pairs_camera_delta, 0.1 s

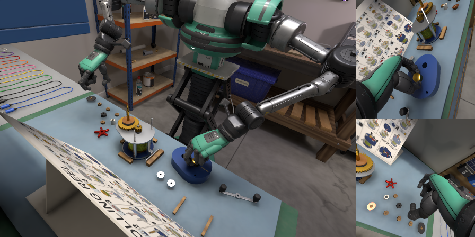R -311 -115 691, -10 80 59, -56 44 -70, 30, tips 16 16 107, 16 79 107, 7 43 74, -10 40 66, -21 39 59. L 62 137 595, -15 79 60, 96 -3 27, 20, tips 15 -30 124, 24 -65 125, 7 -65 124, -10 -43 56, -22 -42 51. Base. Camera 525, 12 -79 -60

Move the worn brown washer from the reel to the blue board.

R: position x=+33 y=-9 z=-39 rotation rx=-0.6 ry=+0.8 rz=-1.2 thumb thumb_x=+0 thumb_y=+0 thumb_z=+0 index index_x=+0 index_y=+0 index_z=+0 middle middle_x=+0 middle_y=+0 middle_z=+0 ring ring_x=+0 ring_y=+0 ring_z=+0 little little_x=+0 little_y=+0 little_z=+0 | L: position x=+0 y=+0 z=+0 grip=-15 thumb thumb_x=+2 thumb_y=-19 thumb_z=-6 index index_x=-2 index_y=+11 index_z=-4 middle middle_x=+0 middle_y=+8 middle_z=-3 ring ring_x=+0 ring_y=+0 ring_z=+0 little little_x=+1 little_y=+0 little_z=+0 | base forward=+0 left=+0 turn_left=+0.0
